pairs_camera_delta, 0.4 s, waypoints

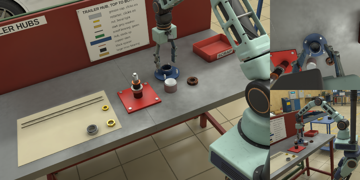R 150 -137 1243, 12 77 63, 87 -39 31, 78. Base. Camera 1619, -13 -77 -62

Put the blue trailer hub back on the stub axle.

position x=+6 y=+28 z=+22 rotation rx=+0.0 ry=+0.1 rz=-0.1 | base forward=+0 left=+0 turn_left=+0.0
